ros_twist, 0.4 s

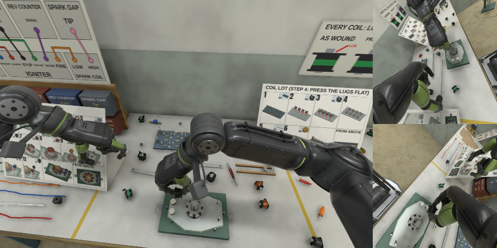R 323 56 944, 1 -20 -98, -3 98 -20, 10, tips 15 29 124, 16 64 125, 7 45 63, -10 43 56, -22 41 51. L 360 256 1005, -1 0 -100, -36 93 0, 37, tips 15 -11 114, 15 -83 115, 6 -43 74, -10 -40 66, -21 -39 60. Base. Head 6 41. Camera 106 11 1383, 75 7 -66, 10 -100 0

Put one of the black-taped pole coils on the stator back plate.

right_twist: {linear: {x: 0.001, y: -0.006, z: -0.131}, angular: {x: 0.03, y: 0.01, z: 0.09}}
right_gripper: {position: 0.000}
right_thumb: {thumb_x: 0.000, thumb_y: 0.000, thumb_z: 0.000}
right_index: {index_x: 0.000, index_y: 0.000, index_z: 0.000}
right_middle: {middle_x: 0.000, middle_y: 0.000, middle_z: 0.000}
right_ring: {ring_x: 0.000, ring_y: 0.000, ring_z: 0.000}
right_little: {little_x: 0.000, little_y: 0.000, little_z: 0.000}
left_twist: {linear: {x: 0.000, y: 0.000, z: 0.000}, angular: {x: 0.00, y: 0.00, z: 0.00}}
left_gripper: {position: 0.038}
left_thumb: {thumb_x: 0.000, thumb_y: 0.000, thumb_z: 0.000}
left_index: {index_x: 0.000, index_y: 0.000, index_z: 0.000}
left_middle: {middle_x: 0.000, middle_y: 0.000, middle_z: 0.000}
left_ring: {ring_x: 0.000, ring_y: 0.000, ring_z: 0.000}
left_little: {little_x: 0.000, little_y: 0.000, little_z: 0.000}
cmd_vel: {linear: {x: -0.001, y: 0.000}, angular: {z: -0.002}}
head: {pan: 0.00, tilt: 0.00}
